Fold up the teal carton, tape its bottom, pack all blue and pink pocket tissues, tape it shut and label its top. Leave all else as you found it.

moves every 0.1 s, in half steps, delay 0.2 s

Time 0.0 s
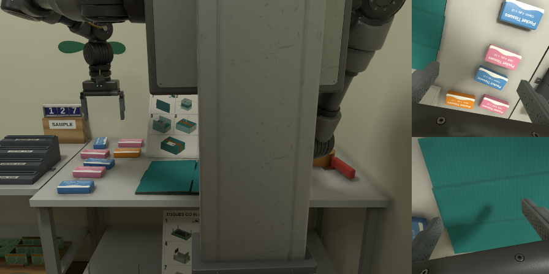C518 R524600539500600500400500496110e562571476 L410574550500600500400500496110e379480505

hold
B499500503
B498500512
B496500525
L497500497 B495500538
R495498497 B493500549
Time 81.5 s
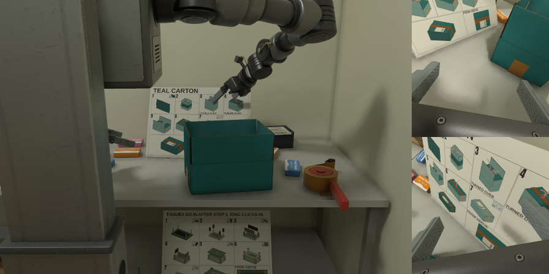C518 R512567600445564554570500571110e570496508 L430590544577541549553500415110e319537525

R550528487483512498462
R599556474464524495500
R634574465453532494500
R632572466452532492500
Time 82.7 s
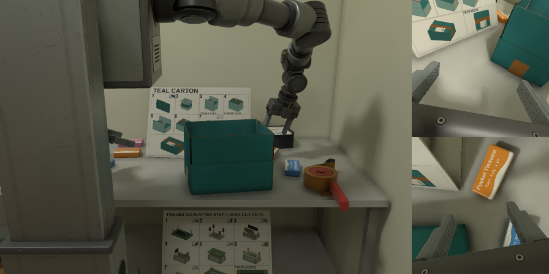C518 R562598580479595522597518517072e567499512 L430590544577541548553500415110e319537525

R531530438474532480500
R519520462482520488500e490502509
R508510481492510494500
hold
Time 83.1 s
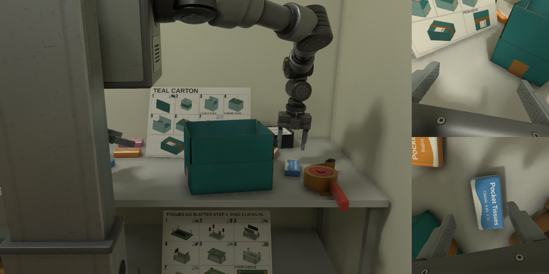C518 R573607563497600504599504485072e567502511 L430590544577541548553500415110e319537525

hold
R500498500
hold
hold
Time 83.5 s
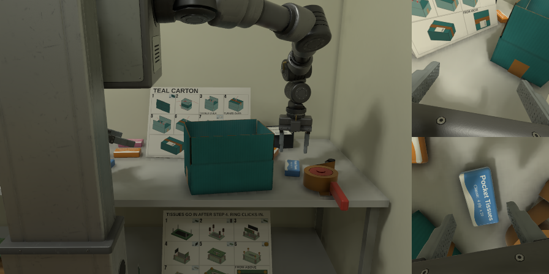C518 R574608561500600500598500481072e567502511 L430590544577541548553500415110e319537525

hold
R498500501
hold
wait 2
R500538500500502500500
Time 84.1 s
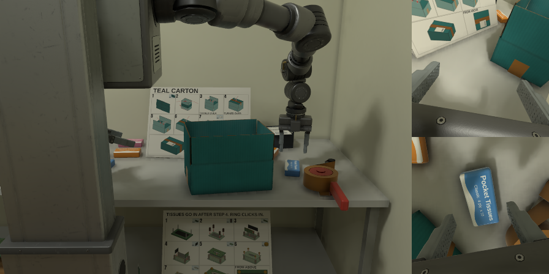C518 R574608561500600501598500481072e567502512 L430590544577541548553500415110e319537525

R500574500500504500500
R499594498498504501500
R500580500500504500466
R500552500
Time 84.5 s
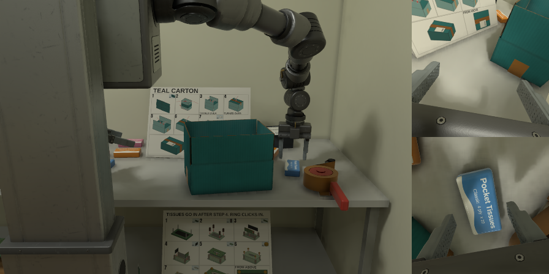C518 R574617561500600500598500479072e564506514 L430590544577541549553500415110e319537525

hold
hold
hold
hold
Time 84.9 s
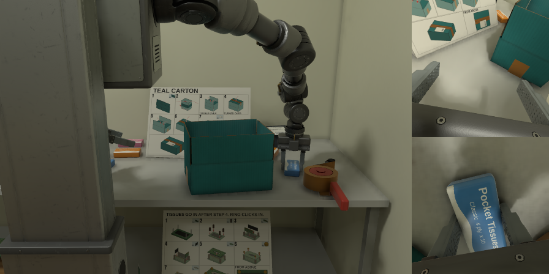C518 R574626561499600500598501478052e558515517 L430590544577541548553500415110e319537525

hold
hold
R500492500
R498456501499502498500
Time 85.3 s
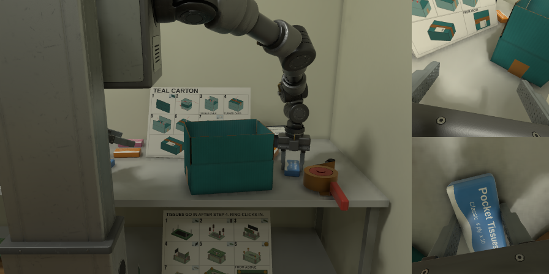C518 R574626561500600500598500478052e559515516 L430590544577541548553500415110e319537525

R497414503501504498500
R491382504501508498500
R486372504504510499500
R478368504506512498500
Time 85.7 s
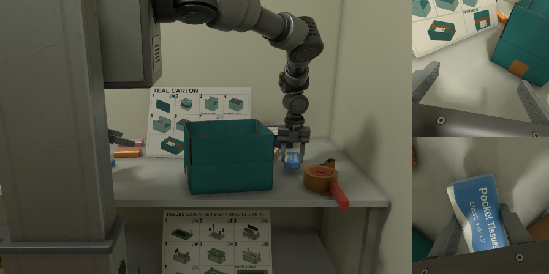C518 R574618561501600501597499477052e563509514 L430590544577541548553500415110e319537525

R472364503506514500500
R458368498507512502500e531434461
R444374492509510504500
R423392483507502504500
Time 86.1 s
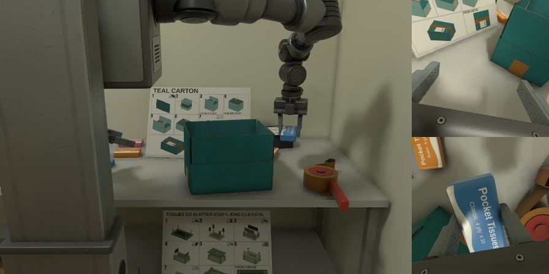C518 R569590562502600505595500468052e572494506 L430590544577541548553500415110e319537525

R409412474504494501500
R393440464499484496500e500472506
R385468454494476491500e485466531
R381496440488466487500e467454562 Le500500500
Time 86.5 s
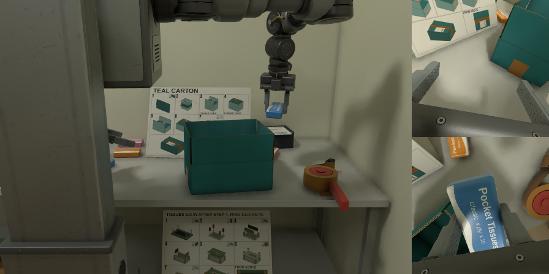C518 R554569558501599511595502469052e577485498 L430590544577541548553500415110e319537525

R385514431485458481500e448448588
R402526426486456479500e436468595
R418528430486458479500e428482597
R445524446490470484500e439488576
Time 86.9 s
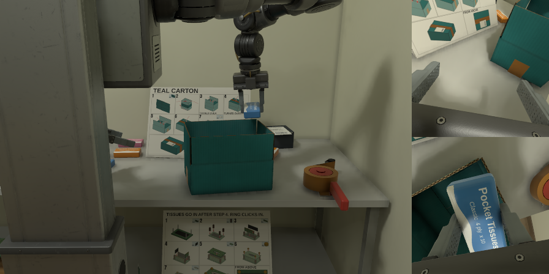C518 R532569547510599505599491492052e571477508 L430590544577541549553500415110e319537525

R464514466494480491500e455490551
R483508484497490497500e477496524
hold
hold
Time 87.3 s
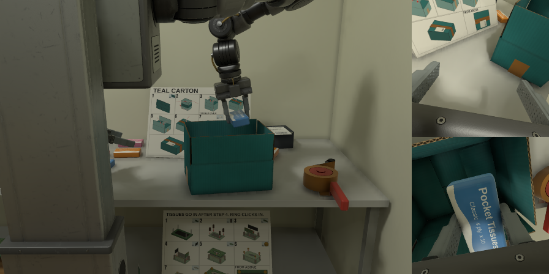C518 R522573537519598503598481511052e559474523 L430590544577541548553500415110e319537525

hold
hold
R508544500 L503456503
R517588502 L507410504
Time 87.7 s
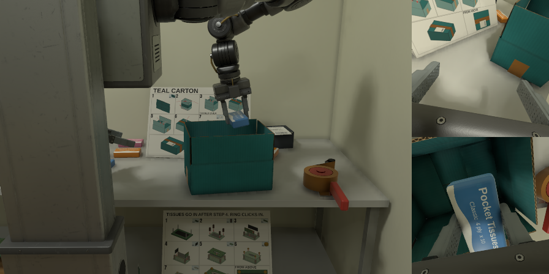C518 R521573537519598503597481512052e558474524 L430590544577541548553500415110e319537525

R523616502 L510380508e490438540
R524618504 L512388507e497436542
R523616502e506588484 L508426506
R523614502 L502468501
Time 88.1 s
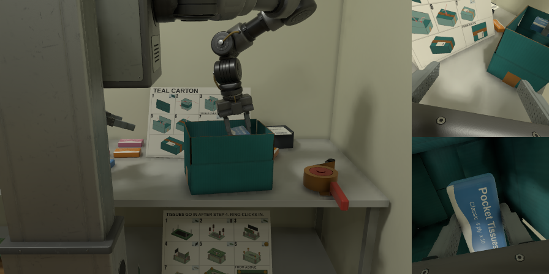C518 R524589538519598502597481512052e559484525 L431573545577541549553500415110e317531529

R521604501
R517594504
R515584502
R513572503502498499511
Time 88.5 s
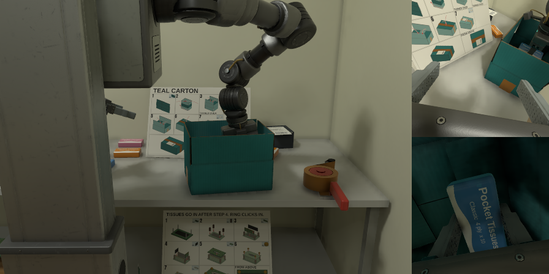C518 R529611538519598502597481512052e559499522 L432567545577541549553500415110e317525533

R508544500
hold
R500500500
R500492500
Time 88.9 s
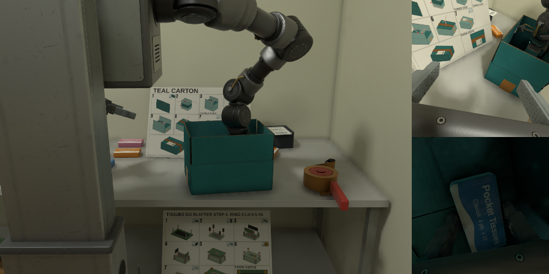C518 R531623538519598503597481513063e557508522 L432567545577541548553500415110e317525533

R494464500
R487428499
R479400497
R476384496
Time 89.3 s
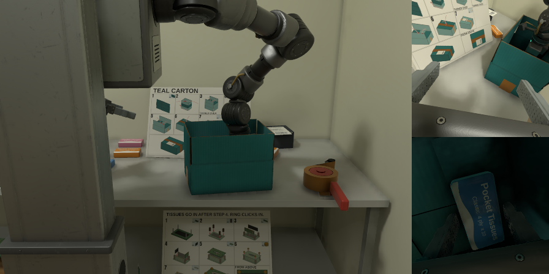C518 R530618538519598503597481513063e557507521 L432567545577541548553500415110e317525533

R474372496
R475364498
R473362501e492400519 Le498500501
R474368503e485392521
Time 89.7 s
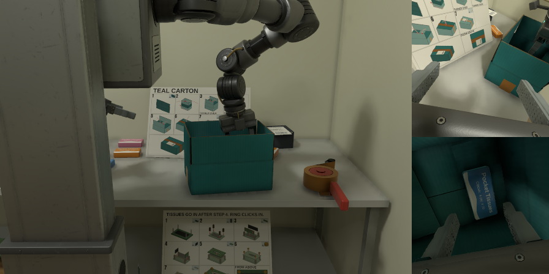C518 R526596538519598504597481513063e560495522 L432567545577541548553500415110e317525533

R476386510e473390524
R479410516e477414514
R486440516e482442509
R490462511e487466505
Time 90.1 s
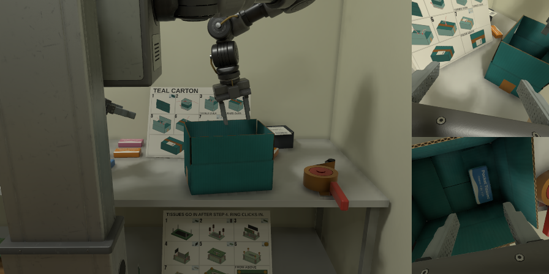C518 R521572539519598504597481513063e559476524 L432567545577541549553500415110e317525533

R495484505
hold
R500500500
hold
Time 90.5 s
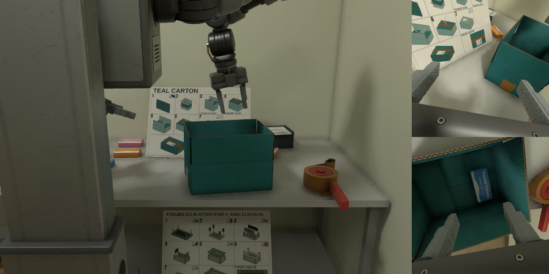C518 R519565541519598503597481513063e556467526 L432567545577541548553500415110e317525533

hold
B500500498
B502500490
B503500478
R502500499 B505500465
R504502499 B507500455
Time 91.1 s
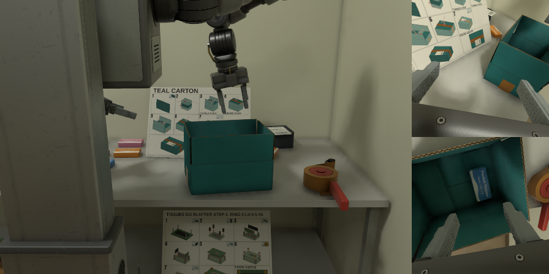C518 R521565540519598503597481511063e557467525 L433567545578541547552500414110e318525534

B509500445
B509499436
R502500499500502500500 L502500499 B510499428
B511499423
